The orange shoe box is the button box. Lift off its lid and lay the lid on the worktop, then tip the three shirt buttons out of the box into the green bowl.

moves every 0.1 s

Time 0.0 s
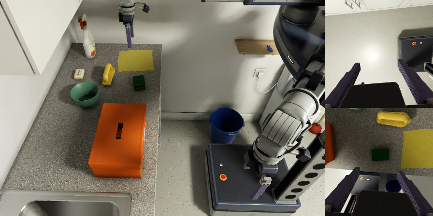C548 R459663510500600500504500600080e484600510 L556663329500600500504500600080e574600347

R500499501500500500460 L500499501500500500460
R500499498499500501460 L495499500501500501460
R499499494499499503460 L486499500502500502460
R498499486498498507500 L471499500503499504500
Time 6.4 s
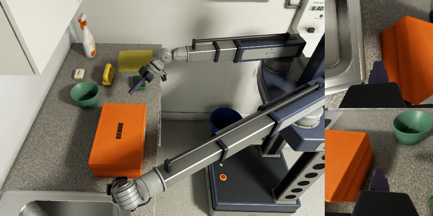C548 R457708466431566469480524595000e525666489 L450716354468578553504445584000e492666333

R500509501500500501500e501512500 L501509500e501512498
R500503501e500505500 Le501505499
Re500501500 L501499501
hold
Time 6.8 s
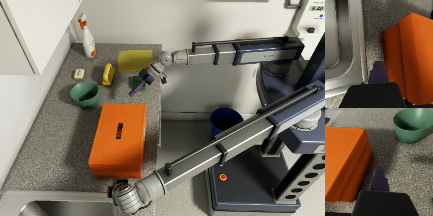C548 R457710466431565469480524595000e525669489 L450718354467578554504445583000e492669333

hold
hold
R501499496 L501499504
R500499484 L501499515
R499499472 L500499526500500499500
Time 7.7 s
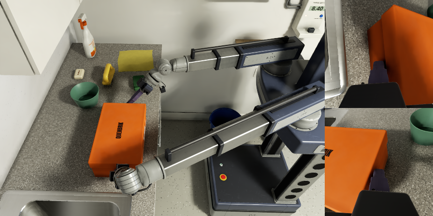C548 R455711451431566470481523595000e523670476 L450719368468579553504445583000e492670346

R500499488 L501498513
R501499491 L500498510
R501499493 L500498508
R501498494498498500500 L500498506
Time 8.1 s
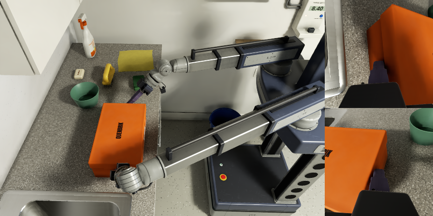C548 R455711450431566471481523596000e523669474 L450719368468579553504445584000e493669346

R501496494498498501500
R500494494498498502500
R500495494499498502500
hold
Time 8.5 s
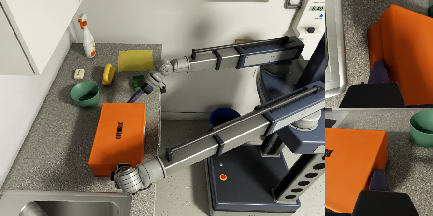C548 R455710450429564470480523595000e524670475 L450719368468579553504445584000e492670346

hold
hold
hold
R500498494
L500498509
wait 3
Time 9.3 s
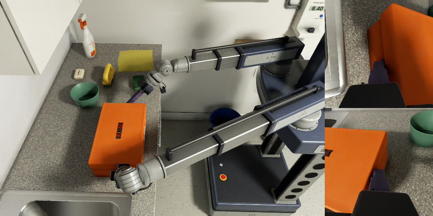C548 R455710450429564470480522595000e524670475 L450719368468579553504445584000e493670346

L500498507500500501500
R500498496 L500498506498498504500
L500497506496496508500
R501498497 L500497505493495510500
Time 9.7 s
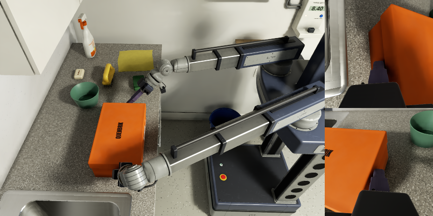C548 R455710450429564470480523595000e524670475 L450719368460578548504449586000e496670348

R501497497499499501500 L500496505491494511500
L501496504489495511500
R500497498 L501496504488496511500
L501496504487497510500
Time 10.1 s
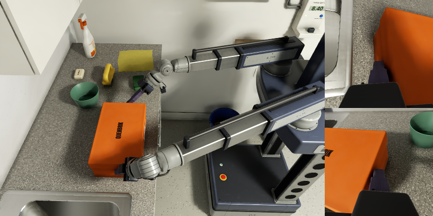C548 R455709450429563470480522595000e524670475 L450718367445577531504465594000e507670357

L501496504488498508500
R501497498 L500496504491499506500
L500497504495500503500
R501498497499499500500
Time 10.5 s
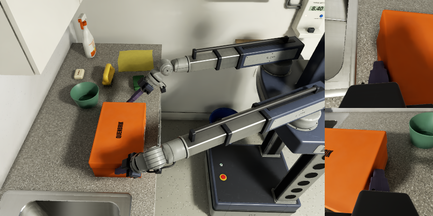C548 R455709451428563470479522595000e524669475 L450718367439576521504476597000e512669364

R501498497
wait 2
R501497497 L500496504
R501491497e499494500 L500491504e501494503
R501483497e500485500 L500483504e501485503
R501475497e500479500 L500475505e502479503
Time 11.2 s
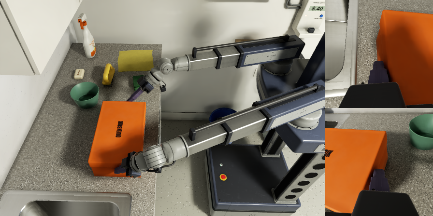C548 R455706451428563470479522595000e524667475 L450715367439576521504476597000e512667364

R501471498e501476500 L501470505e503476503
R501471498e501476500 L501471505e503476503
R501475497e499476499 L500475504e500476503
R501482497e498483499 L500482504e498483503
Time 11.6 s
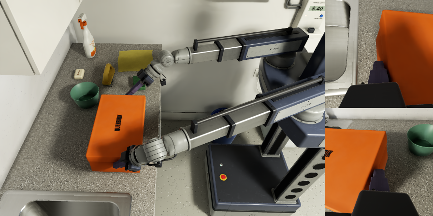C548 R455696451428563470479522595000e524657475 L450704367439576522504476597000e512657364

Re499493499 Le500493503
hold
hold
hold
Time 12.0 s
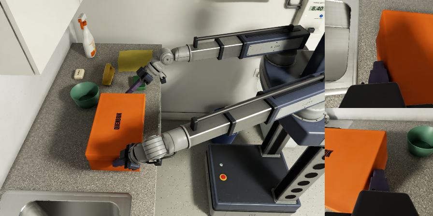C548 R455694451428563470479522595000e524655475 L450703367439576521504476597000e512655364

hold
R501500497 L500500504
R501506497e500509500 L500506504e500509503
R501515497e499516499 L500515504e500516503
R501523497e498522499 L500523504e499522503
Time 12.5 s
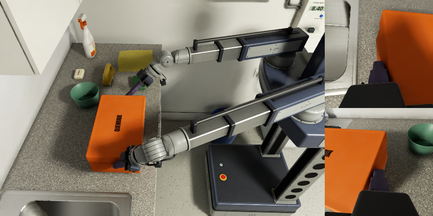C548 R455699451429563470479522595000e524658475 L450707367439576521504476597000e512658364

R501526497e498524499 L500526505e498524504
R501525498e498524499 L501525505e499524503
R501520498e501523500 L501520505e502523503
R501511497e501515500 L501511504e502515502
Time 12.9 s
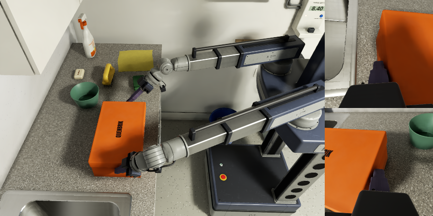C548 R455709451429563470479522595000e524668475 L450717367439576521504476597000e512668364

hold
hold
hold
hold
L500498504500500501500
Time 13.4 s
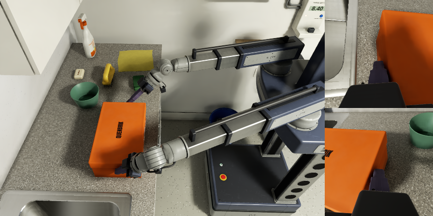C548 R455709451428563470479522595000e524669475 L450717367439576521504476597000e512669364

L500498504498500501500
L500498504497500501500
L500498504496500502500
L500497504495500502500
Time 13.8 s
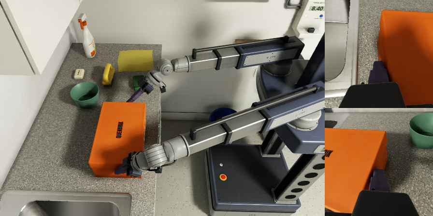C548 R455709451428563470479522595000e524669475 L450717367437576517504481598000e512669365

L501497504495500502500
L501497504496500502500
hold
hold
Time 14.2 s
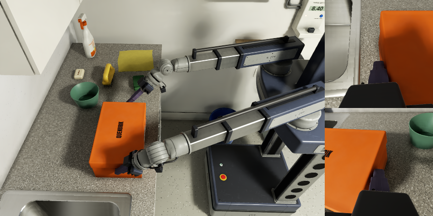C548 R455709451428563470479522595000e524669475 L450717367436576514504486599000e514669367

hold
R501496497 L500496505
R501489497e500491500 L500489505e499491503
R501480497e500483500 L500480505e500483503
R501473497e501477500 L500473505e501477502
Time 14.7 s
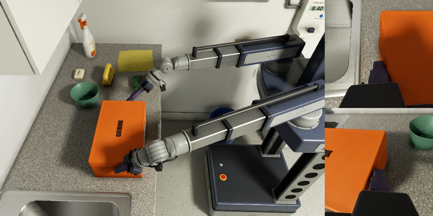C548 R455705451428563470479522595000e524666475 L450713367436575514504486599000e514666368

R501471497e501476500 L500471505e502476502
R501472497e501476500 L500473505e501476503
R501478497e499479499 L500479505e499479503
R501488497e499488499 L500488505e499488503
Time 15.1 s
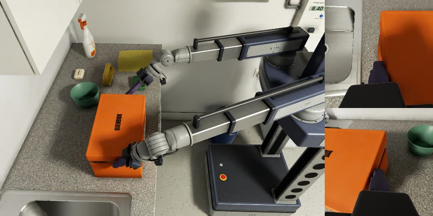C548 R455695451428563470479522595000e524656475 L450703367436575514504486599000e514656368

hold
R501499497
hold
hold
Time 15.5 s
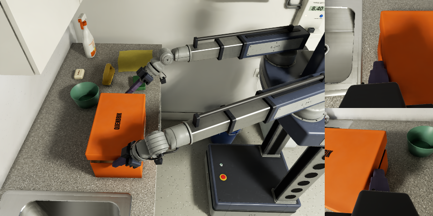C548 R455695451428563470479522595000e524655475 L450703367436575514504486599000e514655368

R499498497 L499498505
R495498496 L494498504
R487498495 L486498504
R476499493 L475498503
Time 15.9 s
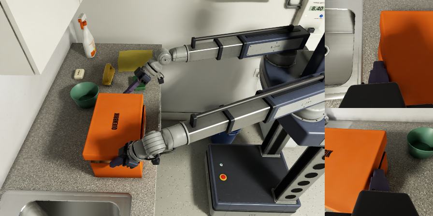C548 R451695450428563470479522595000e522655475 L447702366436575514504486599000e511655367

R466500492499499499500 L465498502
R458502491499499498500 L457498500500500501500
R454503491498499497500 L453497500
R452503491498499496500 L451496500501500502500
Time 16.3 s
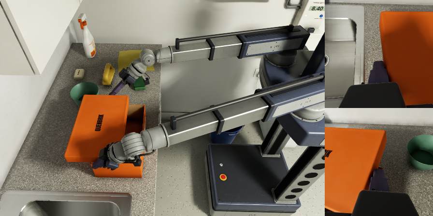C548 R434696449430565470480523595000e505655473 L429702365435575514504486599000e496655365

R452504490499499496500 L451495500501500502500
R453504490499499496500 L451495500500500502500
R453503490499499496500 L451495500500500502500
R454502490499499497500 L452495501500500502500
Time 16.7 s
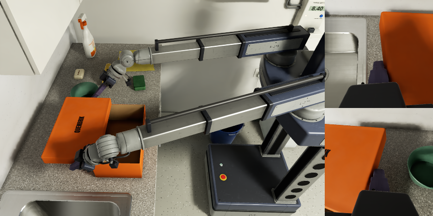C548 R414698447433568470482524595000e483655471 L410702363434574514504486599000e477655363

R458501491499499497500 L456496501
R464500491 L462496502
R472499492 L471496503
R482498493 L481496504
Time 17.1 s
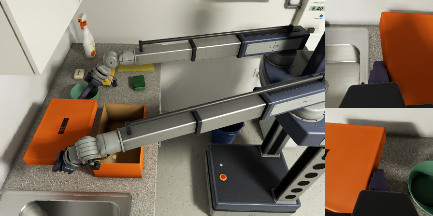C548 R400699446435569470482525595000e467655470 L395701362433573513504486599000e463655361

R490497494 L489496506
L495496506
hold
R502498495
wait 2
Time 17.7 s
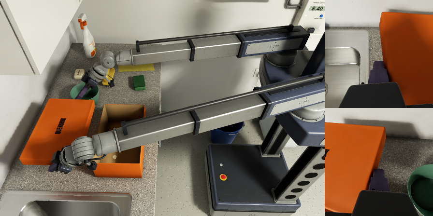C548 R398699446435570470482525595000e464655469 L393701362433573513504486599000e460655361

R502501495 L500500507
R502506495e499509499 L500506507e499509504
R502514495e499516499 L500514506e500516504
R502521495e498521498 L500521506e499521504
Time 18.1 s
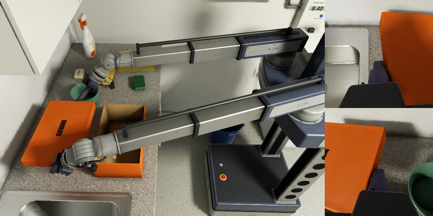C548 R398703446435570470482525595000e463658469 L393706362433573513504486599000e459658361

R502527495e497523497 L501526506e497523504
R502528495e496524497 L501527506e497524504
R502526495e497523497 L500526506e497523504
R503525495e498523498 L500525507501500502500e498523504
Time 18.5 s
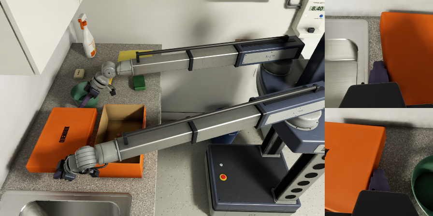C548 R398714446436571470483524595000e463668469 L393716362434574513504486599000e459668361

R503523495e500523498 L501523507e500523504
R502524495e499523498 L501524506e499523504
R502525495e498523498 L500525506e498523504
R502525495e498524498 L500525506e498524504
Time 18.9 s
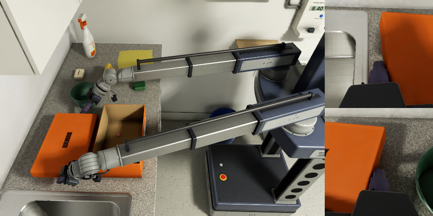C548 R398724446436571471483524595000e463678469 L393726362434574513504486599000e459678361

R502523495e500524499 L500523506e500524504
R502518495e502524500 L500518506e503524503
R502510495e501515500 L500510506e502515503
R502502495
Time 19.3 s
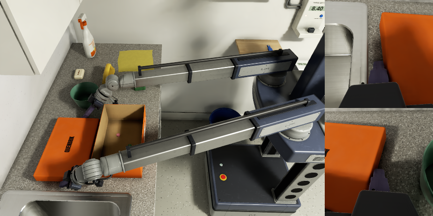C548 R398731446435569470482525595000e464687469 L393733362433573513504486599000e460687361

hold
hold
hold
R502498497 L500497503
R502498499 L500497500
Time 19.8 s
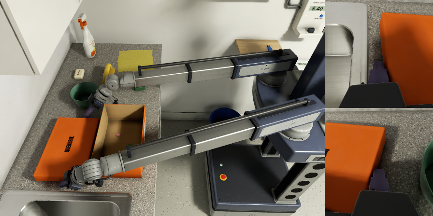C548 R398731446435569470482525595000e464687469 L393733362433573514504485599000e460687361

R502498500 L500498496
R501498502 L501498494
L501498495
hold
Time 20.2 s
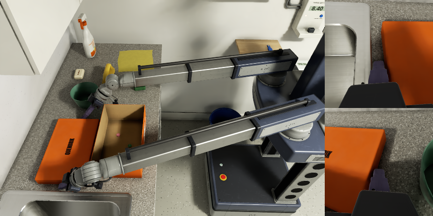C548 R398731446435569469482526595000e463687470 L393733360433573514504485599000e459687359

L501497500
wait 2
R501496501 L501496500
R501491501e500493501 L501491500e500493500
R501483501e500485501 L501483500e500485500
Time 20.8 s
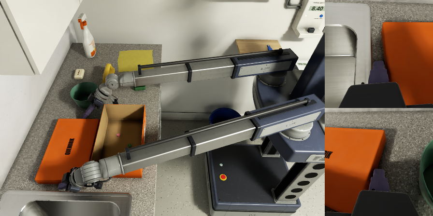C548 R398730446435569469481526595000e463686471 L393732360433573514504485599000e459686359

R502476500e501480501 L501475501e501480500
R501470500e502476501 L501469501e503476500
R501467500e503476502 L501466501e504476500
R501468501e502477502 L501468501e503477499
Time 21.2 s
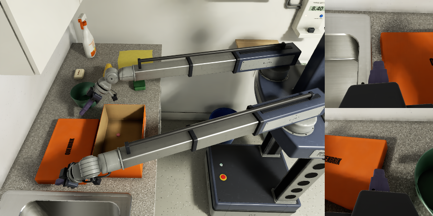C548 R398720446434568468481526595000e464677471 L393722360432572514505485599000e460677359

R501471501e501477501 L501470501e501477500
R501472501e500476501 L501471500e500476500
R501472500e500477500 L501472500e500477500
R501471500e500477501 L501471501e500477500
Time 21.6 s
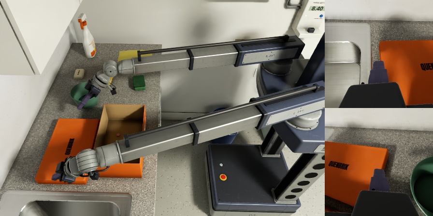C548 R398710446434568468481526595000e464667471 L393712360431571514505485599000e460667359

R501474500e499477500 L501473501e499477500
R501480501e497478499 L501479501e497478500
R501488501e497487499 L501487501e497487500
L501495501
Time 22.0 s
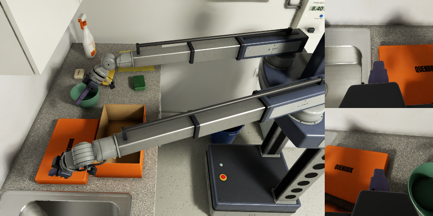C548 R398702446435569469481526595000e463658471 L393704360433573514504485599000e459658359

hold
hold
hold
R504496497496501499540 L503497499500500501540
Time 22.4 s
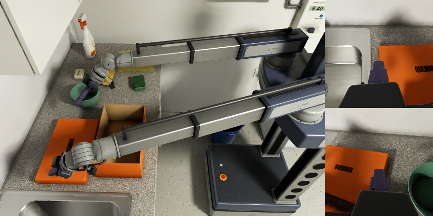C548 R398702446435569468482526595000e463659470 L393705360433573514504485599000e459659359

R506494493492503498500 L505497496500499501540
R511491486485507497500 L509496492499498502540
R515488480480509495500 L512495490499498502540
R519486475476510492500 L514495488499497502540
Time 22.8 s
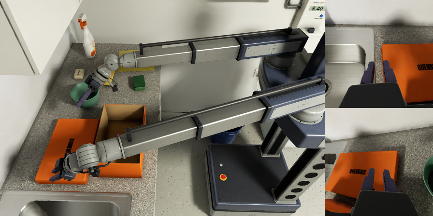C548 R402699439435564460493547588023e467659470 L396704356431571512502486599023e463659358

R522486474474509490500 L514494487499497502540
R524486474474508488500 L514494487499497503533
R526486475474507487500 L515494487499497503500
R529487475475507485500 L515494488499497502500
